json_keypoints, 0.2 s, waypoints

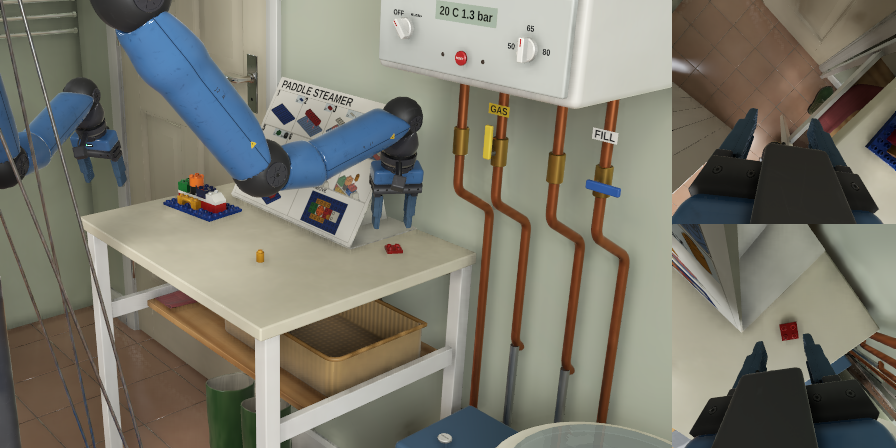R 623 -334 69, 14 14 -98, 68 -73 -1, 53. L 526 383 42, 32 12 -94, 33 -94 -1, 72. Base. Camera -801 -1161 677, 78 52 -35, 56 -82 2
{"right": {"points": [605.9, -350.5, 187.0, 598.2, -306.9, 69.7, 648.0, -360.3, 69.3]}, "left": {"points": [488.2, 368.4, 155.2, 541.4, 339.0, 41.9, 510.9, 426.2, 42.5]}, "base": [0.0, 0.0, 0.000]}

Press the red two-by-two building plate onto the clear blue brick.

{"right": {"points": [613.4, -353.9, 175.1, 606.0, -311.2, 57.4, 655.8, -364.7, 57.6]}, "left": {"points": [487.8, 368.4, 155.4, 541.0, 338.9, 42.2, 510.5, 426.2, 42.8]}}
